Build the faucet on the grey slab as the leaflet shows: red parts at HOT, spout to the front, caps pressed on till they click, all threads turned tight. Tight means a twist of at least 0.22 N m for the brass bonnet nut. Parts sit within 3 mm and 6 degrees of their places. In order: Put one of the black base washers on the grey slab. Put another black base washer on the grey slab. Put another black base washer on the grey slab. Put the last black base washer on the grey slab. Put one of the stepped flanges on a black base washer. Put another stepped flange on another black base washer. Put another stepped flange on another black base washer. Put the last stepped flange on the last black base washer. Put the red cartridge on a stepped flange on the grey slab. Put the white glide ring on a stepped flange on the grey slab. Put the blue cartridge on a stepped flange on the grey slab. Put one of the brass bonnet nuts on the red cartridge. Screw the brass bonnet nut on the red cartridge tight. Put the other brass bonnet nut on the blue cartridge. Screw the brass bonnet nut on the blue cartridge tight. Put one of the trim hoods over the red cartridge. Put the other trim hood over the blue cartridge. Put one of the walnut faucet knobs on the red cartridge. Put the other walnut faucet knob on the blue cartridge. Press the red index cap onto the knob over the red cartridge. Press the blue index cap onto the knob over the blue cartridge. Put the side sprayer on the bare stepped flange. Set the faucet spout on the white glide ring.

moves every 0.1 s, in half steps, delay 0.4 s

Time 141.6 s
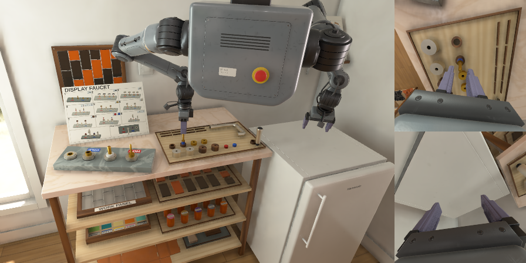C528 R648647536511588545403500524094e613521538 L489667555500600500502500600030e424563546

L500522500
L500506500
hold
L500500500500500500469
hold
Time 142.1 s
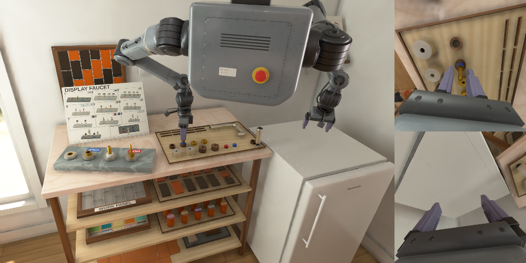C528 R648647536511589545403500524094e613521538 L489677555500600500501500600030e427568546

L500502500
hold
hold
hold
hold
hold
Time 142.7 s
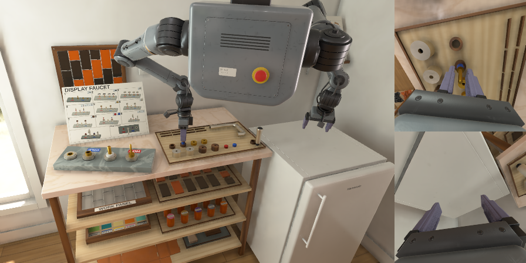C528 R648647536511588545403500524094e613521538 L489678555500600500502500600027e427568545

L500474500e495482504
L497446499500496500500e483470499
L479426494500490500500e465460484
L457420485500484500500e449452467
L430436475500480500500e434450444
L411462467498480501500
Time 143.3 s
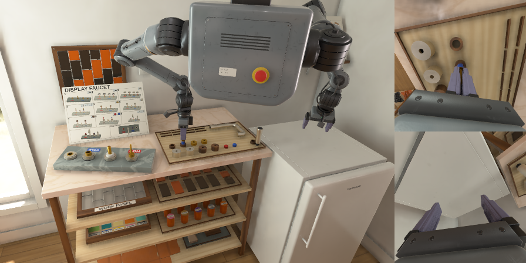C528 R648647536511589545403500524094e614521538 L489678555500600500502500600008e426567546

L403482463498480501500
L401492464500480500500
L399496463500480500500
L396496461500480500500
L399496463500480500500
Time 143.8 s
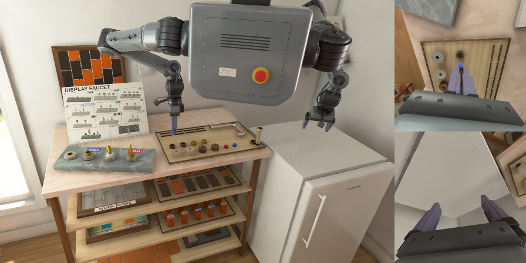C528 R648647536511588545403500524094e614521538 L474659550500600500487500599008e411554534

L399498465500480500500
L399498465500480500500
L399496463500480500500
L399496463500480500500e496464427
L399496465500480500500e500470430
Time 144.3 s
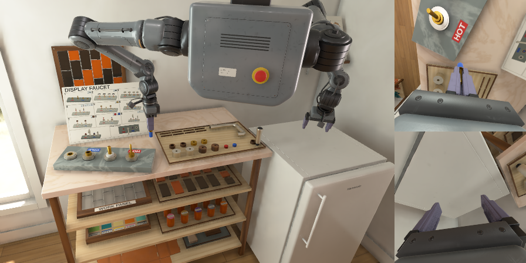C528 R648647536511589545403500524094e614521538 L446657540500600500467500595008e398542507

L399498465500480500500
L399498465500480500500
L399496463501480502500
L401498464501480502500
L409500468500480500500e503494478
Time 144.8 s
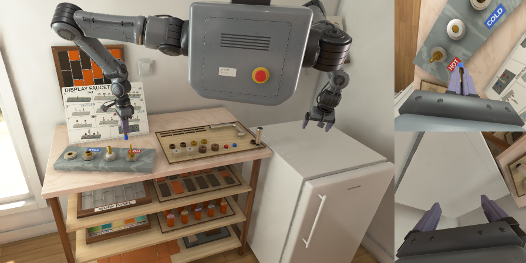C528 R648647536511588545403500524094e614521538 L420656530500600500451500587008e395530486

L420504470500484500500e501502485
L449518481500492500500
L478528493
L496520501501498502500
L500506500
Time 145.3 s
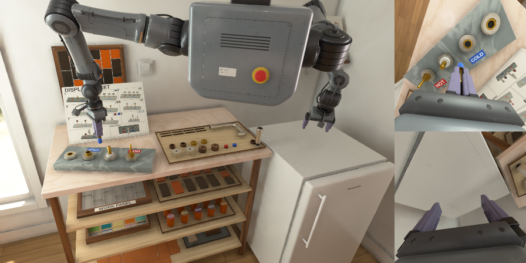C528 R648647536511589545403500524094e614521538 L390656519500600500434500575008e397525476

hold
L500500500
L497500499
L487504487
L478508478
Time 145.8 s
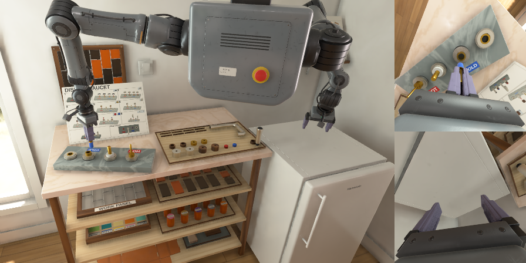C528 R648647536511588545403500524094e614521538 L383660517500600500431500572008e396528478

L483516482
L494520494
L497514499
hold
hold
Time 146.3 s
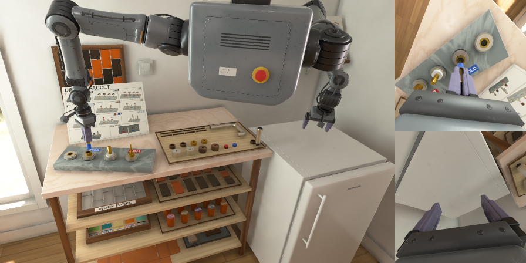C528 R648647536511589545403500524094e614521538 L380661514500600500431500572008e396528478

hold
hold
L500504500
L500510500
L500512500
L500510500
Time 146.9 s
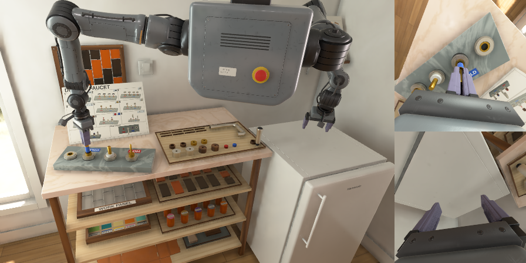C528 R648647536511588545403500524094e614521538 L379664514500600500431500572008e396529480

L500510500
L500510500
L500510500
L500510500
L500512500
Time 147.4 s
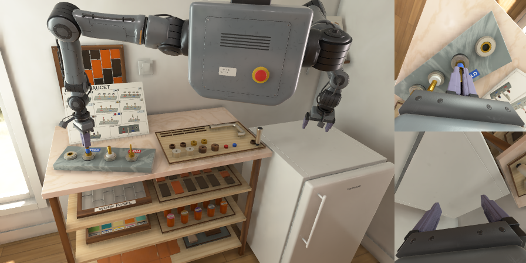C528 R648647536511589545403500524094e614521538 L379667513500600500431500572008e396530481

L500512500
L500510500
L500510500
L500510500
L500510500
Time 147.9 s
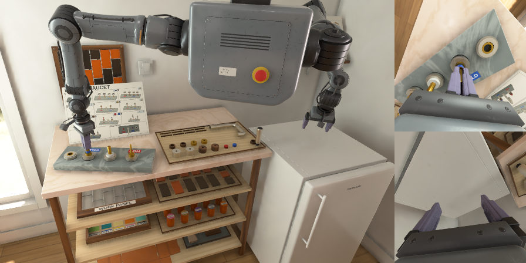C528 R648647536511589545403500524094e614521538 L379670514500600500431500572008e395532484

hold
L500500500
hold
hold
hold
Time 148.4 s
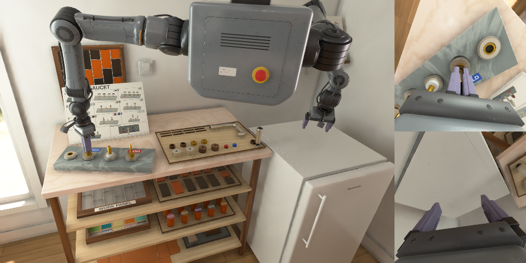C528 R648647536511588545403500524094e614521538 L379673514500600500431500572008e395534486

hold
hold
L500500500500500500514
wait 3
L500496500
L500474500
L503450501500500500523
L522442507499502498500
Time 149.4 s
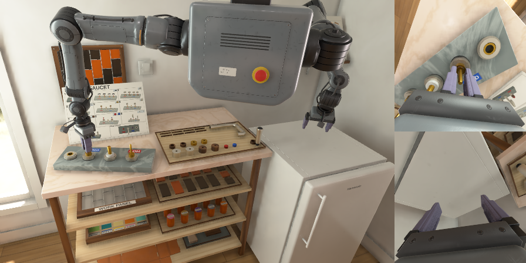C528 R648647536511588545403500524094e614521538 L379673513500600500431500572022e395534486

L546446518499506498500
L573468528500506500500
L592492534500506500500
L601504537500506500500e496516520
L602504539500504500500e495522529
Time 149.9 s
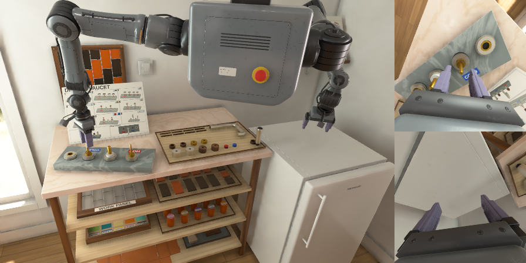C528 R648647535511589545403500524094e614521538 L381663514500600500431500572045e396528480

L602502539500504500500e496528537
L602502539500506500500
L602502539499506498500
L600502540499506498500
L600504540500506500500
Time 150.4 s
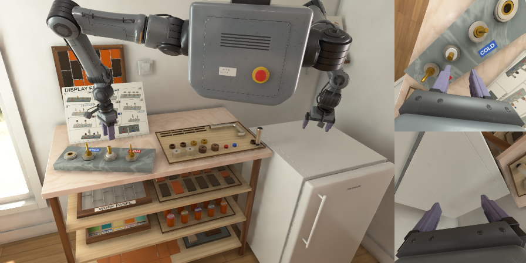C528 R648647536511588545403500524094e614521538 L403660522500600500435500576045e396528482

L601504537500506500500
L601502537500506500500
L600502540500506500500
L600504540500506500500
L602502539500506500500
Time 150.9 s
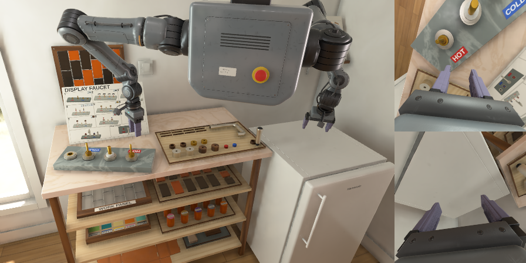C528 R648647536511588545403500524094e613521538 L434660534500600500440500580045e396537498

L601502537500504500500e554538598
L600504538500504500500e565534596
L600504540500506500500e573534591
L600510538500506500500e580532585
L596522535500506500500e584538573
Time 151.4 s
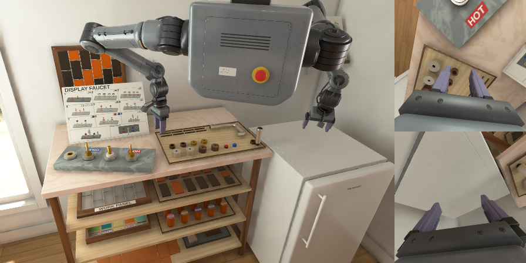C528 R648647536511588545403500524094e613521538 L463661545500600500444500583045e405550523

L589538533500506500500e584540560
L570556525499506498500
L546568518
L524560509500502500500
L510544505
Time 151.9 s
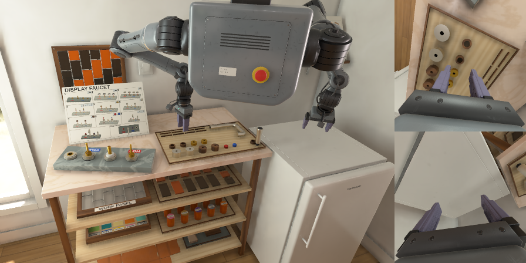C528 R648647536511588545403500524094e613521538 L490664556500600500448500586045e426560548

L503524503
hold
hold
hold
L500516500
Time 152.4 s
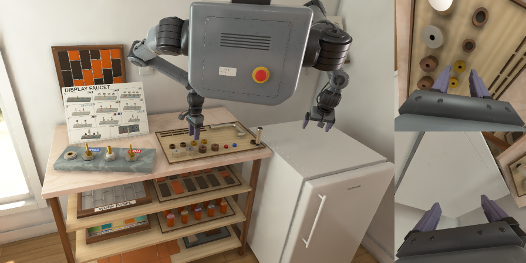C528 R648647536511588545403500524094e613521538 L503679560500600500451500587045e440570554

L502534499
L503536497
L499528498
L498516501
hold
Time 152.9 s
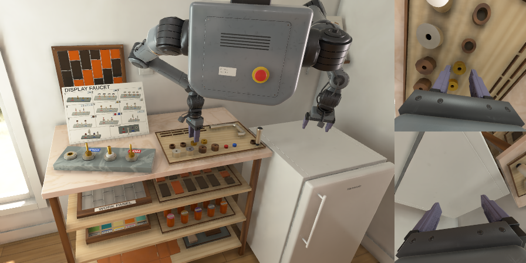C528 R648647536511588545403500524094e614521538 L502682560500600500451500587045e440572554

hold
L500500500500500500460
L500500500500500500460
L500502500500500500460
hold
L500500500500500500490
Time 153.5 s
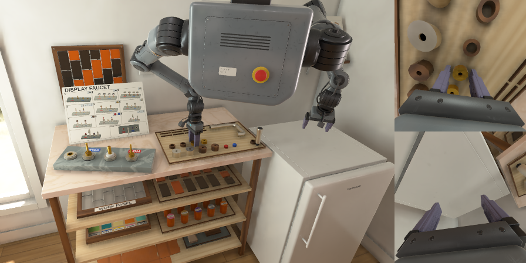C528 R648647536511588545403500524094e614521538 L503688560500600500451500587045e442575553

L500500500500500500490
L500500500500500500490
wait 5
L497474499500494500500e493484504
L495448498500486500500e480470505
L487428494500476500500
L482418489500468500500
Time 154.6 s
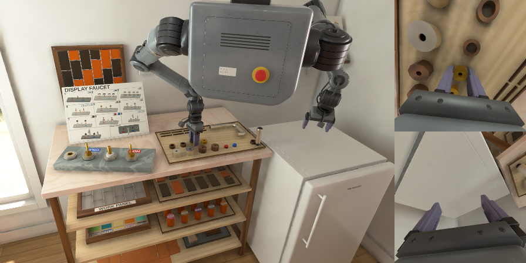C528 R648647536511589545403500524094e614521538 L503688560500600500451500587034e442575553

L474416486500464500500
L467420484498464501500
L454430476498464501500
L442446467500464500500
L431466460500464500500
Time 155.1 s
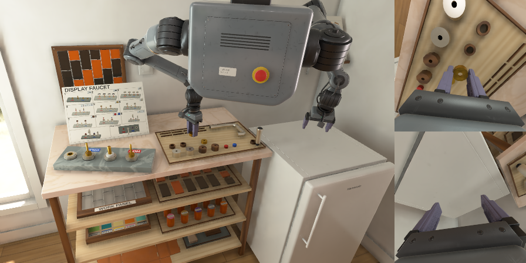C528 R648647536511589545403500524094e614521538 L500671558501600501434500575034e435568552

L424480458498462501500
L422490457498462501500
L421496455500464500500
L421496455500464500500
L421496455500464500500
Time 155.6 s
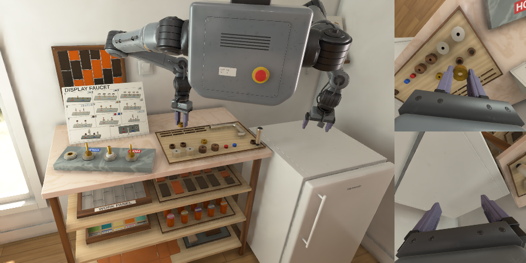C528 R648647536511589545403500524094e614521538 L484656550500600500412500548034e419558542

L422498457500464500500
L422498457500464500500
L421496455500464500500
L421496455500464500500e479450408
L422496457500464500500e487454407
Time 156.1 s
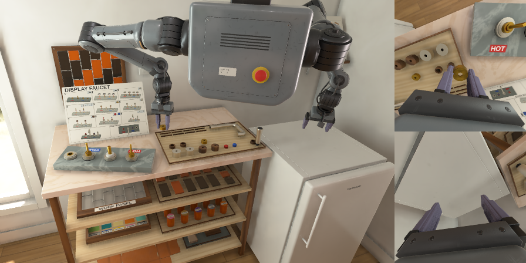C528 R648647536511589545403500524094e614521538 L462654537500600500401500514034e402548519

L422498457500464500500
L424500458500466500500
L432504462500470500500
L456518475500480500500
L480528490
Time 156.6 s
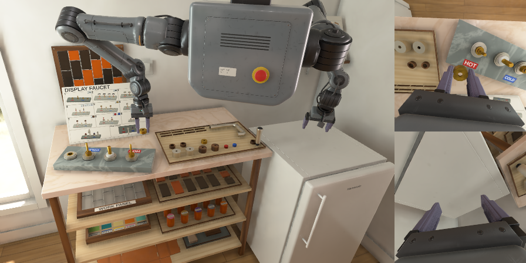C528 R648647536511589545403500524094e614521538 L440653525500600500402500478034e395534494

L495520498
hold
L500500500
hold
hold
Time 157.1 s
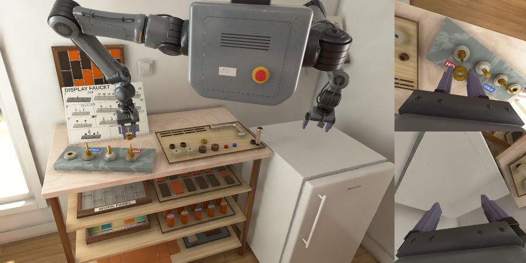C528 R648647536511588545403500524094e614521538 L427657518500600500408500460034e396528483

L500500500
L504506492
L511516475
L514524472
L507528485
L501522497
